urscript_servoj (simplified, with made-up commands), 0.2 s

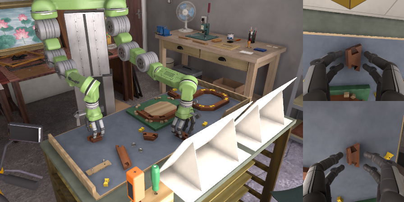R joints -27 19 52 27 134 129 -44, 540 38 940, -8 -3 -100, -91 -41 9, 50, tips 18 -33 147, 18 33 147, -18 33 147, -18 -32 146. L joints 30 38 33 19 151 109 -122, 596 469 918, 5 -8 -100, 55 -83 10, 49, tips 18 33 146, 18 -32 146, -18 -33 146, -18 33 147. Torso joints 776. Base. Camera 1588 162 1633, -88 13 -46, 16 99 -2
right: servoj([-0.4699, 0.3397, 0.9074, 0.4660, 2.3381, 2.2527, -0.7673])
right: rq_move(155)
right: set_thumb([0.018, -0.033, 0.147])
right: set_index([0.018, 0.033, 0.147])
right: set_middle([-0.018, 0.033, 0.147])
right: set_ring([-0.018, -0.032, 0.146])
left: servoj([0.5254, 0.6553, 0.5844, 0.3269, 2.6272, 1.8995, -2.1251])
left: rq_move(155)
left: set_thumb([0.018, 0.033, 0.146])
left: set_index([0.018, -0.032, 0.146])
left: set_middle([-0.018, -0.033, 0.146])
left: set_ring([-0.018, 0.033, 0.147])
set_torso([0.776])
set_base([0.000, 0.000, 0.0000])

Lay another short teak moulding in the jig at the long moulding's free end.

right: rq_move(154)
right: set_index([0.018, 0.033, 0.146])
right: set_middle([-0.018, 0.034, 0.147])
right: set_ring([-0.018, -0.033, 0.146])
left: servoj([0.5252, 0.6556, 0.5733, 0.3299, 2.6331, 1.8863, -2.1199])
left: set_index([0.018, -0.033, 0.146])
set_base([0.000, 0.000, -0.0006])
